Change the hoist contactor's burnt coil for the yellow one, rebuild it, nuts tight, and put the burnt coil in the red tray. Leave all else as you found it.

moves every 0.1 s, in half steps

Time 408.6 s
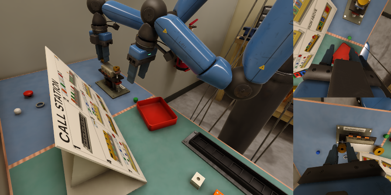C536 R451575429500600500589500455029e529532440 L493571378479597509564507577050e570551345

R500500500500392500500
R500500500500390500500
R500500500500390500500
R500500500500392500500
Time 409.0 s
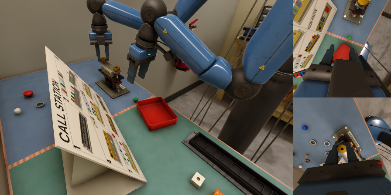C536 R451575429500600500593500536029e529532440 L493571378479597509564507577050e570551345

R500500500500400500510
R500500500500426500500
R500500500500460500500
R500500500500502500500
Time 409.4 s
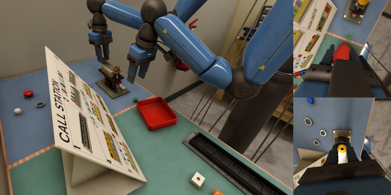C536 R451575429500600500561500579034e529532440 L493571378479597509564507577050e570551345

R500500500500540500500
R500500500500576500500
R500500500500598500500
R501498498500606500500
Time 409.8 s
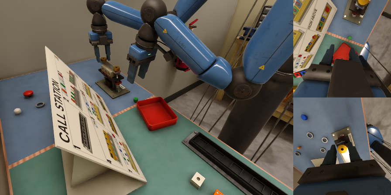C536 R451575429500600500592500540039e529532440 L493571378479597509564507577050e570551345

R503498499500610500500
R502500501500610500500
R500500500500608500500
R500500500500608500500
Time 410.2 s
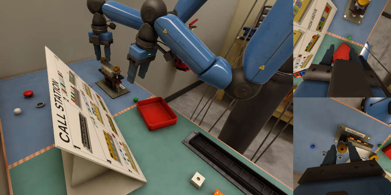C536 R451575429500600500591500459039e529532440 L493571378479597509564507577050e570551345

R500500500500610500500
R500500500500610500500
R500498500500610500500
R500498500500608500500
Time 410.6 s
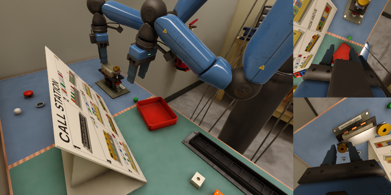C536 R451575429500600500531500405039e529532439 L493571378479597509564507577050e570551345

R500500500500608500500
R500500500500610500500
R500498500500610500500
R502498501500608500500
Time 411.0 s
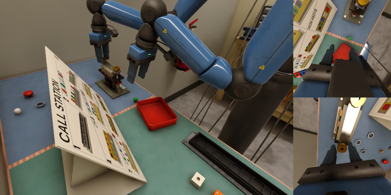C536 R451575429500600500451500413039e529532439 L493571378479597509564507577050e570551345

R502500501500608500500
R500500500500610500500
R500500500499610502500
R500500500499608502500
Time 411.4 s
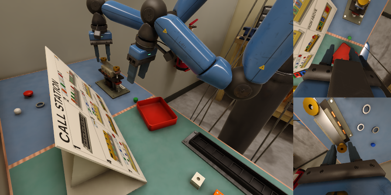C536 R451575429500600500403500478039e529532440 L493571378479597509564507577050e570551345

R501500498500608500500
R501498498500610500500
R500498500500610500500
R502500501500608500500
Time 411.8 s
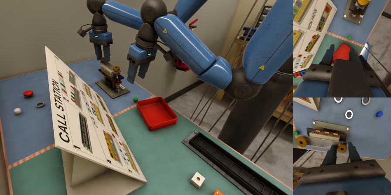C536 R451575429500600500418500557039e529532439 L493571378479597509564507577050e570551345

R502500501500600500461
R500500500500574500500
R500498500500544500500
R500498500500520500500
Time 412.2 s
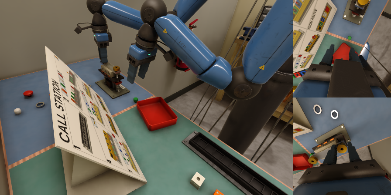C536 R451575429500600500461500592029e529532439 L493571378479597509564507577050e570551345

hold
hold
hold
hold
R500500500500476500500
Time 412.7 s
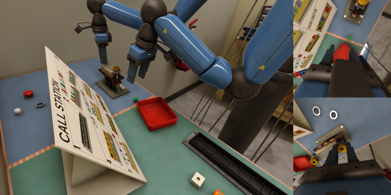C536 R451575429500600500461500592029e529532439 L493571378479597509564507577050e570551345

R500500500500450500500
R500500500500424500500
R500500500500402500500
R500500500500394500500
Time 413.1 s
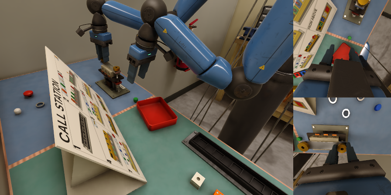C536 R451575429500600500414500552029e529532439 L493571378479597509564507577050e570551345

R500500500500392500500
R500500500500390500500
R500500500500390500500
R500500500500390500500
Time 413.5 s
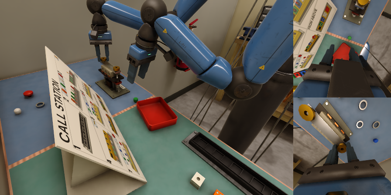C536 R451575429500600500404500472029e529532439 L493571378479597509564507577050e570551345

R500500500500392500500
R500500500500392500500
R500500500500390500500
R500500500500390500500
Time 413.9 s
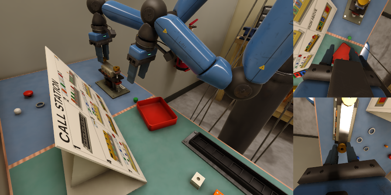C536 R451575429500600500456500410029e529532439 L493571378479597509564507577050e570551345

R500500500500392500500
R500500500500392500500
R500500500500390500500
R500500500500390500500
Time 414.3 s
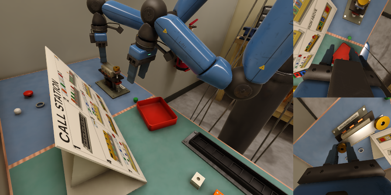C536 R451575429500600500537500407029e529532439 L493571378479597509564507577050e570551345

R500500500500390500500
R500500500500390500500
R500500500500390500500
R500500500500392500500
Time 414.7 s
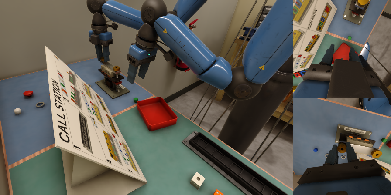C536 R451575429500600500593500464029e529532440 L493571378479597509564507577050e570551345

R500500500500392500500
R500500500500390500500
R500500500500390500500
R500500500500392500500
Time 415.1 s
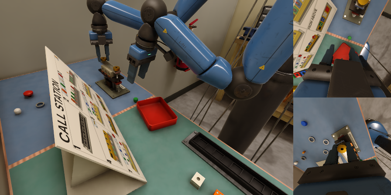C536 R451575429500600500589500545029e529532440 L493571378479597509564507577050e570551345

R500500500500400500510
R500500500500426500500
R500500500500460500500
R500500500500502500500
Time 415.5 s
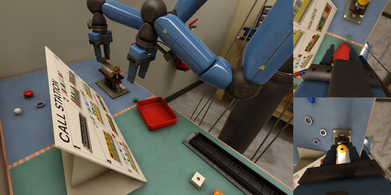C536 R451575429500600500561500579039e529532440 L493571378479597509564507577050e570551345

R500500500500540500500
R500498500500576500500
R502498501500598500500
R502498501500606500500
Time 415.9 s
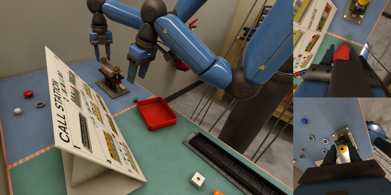C536 R451575429500600500595500531039e529532440 L493571378479597509564507577050e570551345

R500500500500610500500
R500500500500610500500
R500500500500610500500
R500500500500610500500
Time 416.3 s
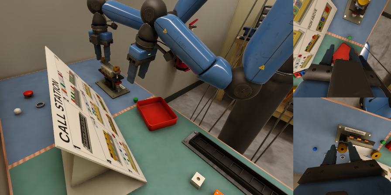C536 R451575429500600500586500450039e529532440 L493571378479597509564507577050e570551345

R500500500500608500500
R500498500500608500500
R500498500500610500500
R501500498500610500500
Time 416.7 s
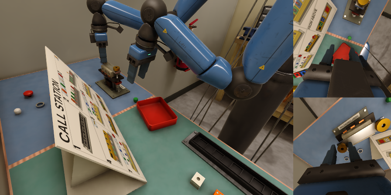C536 R451575429500600500521500402039e529532439 L493571378479597509564507577050e570551345

R501500498498608499500
R502500501498608499500
R501498503500610500500
R500498500500610500500
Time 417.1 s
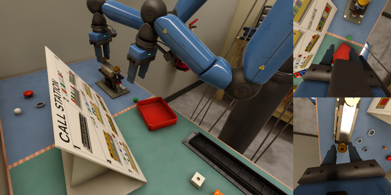C536 R451575429500600500442500418039e529532440 L493571378479597509564507577050e570551345

R500500500500608500500
R500500500500608500500
R500500500500610500500
R500498500500610500500
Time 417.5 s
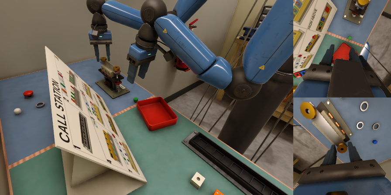C536 R451575429500600500401500488039e529532440 L493571378479597509564507577050e570551345

R500498500500608500500
R500500500500608500500
R501500498500610500500
R501500498502608501500
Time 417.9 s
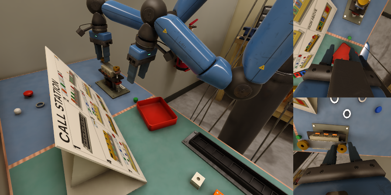C536 R451575429500600500424500565039e529532440 L493571378479597509564507577050e570551345

R502500501502600501461
R502498501500574500500
R500498500500544500500
R500500500500520500500
